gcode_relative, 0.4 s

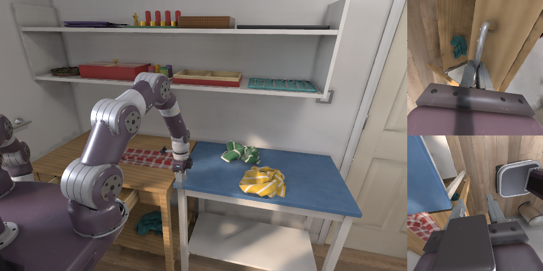R 477 -257 936, 1 0 -100, -100 0 -1, 52. L 396 300 713, 82 -1 -58, 58 0 82, 12. Base. Camera -295 -534 1537, 88 21 -42, 23 -97 1

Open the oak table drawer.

T1 G91 G1 X-0.4 Y0.3 Z0.3
T2 G91 G1 X-27.6 Y-0.5 Z0.1 A0.0 B0.0 C0.0 S0.2
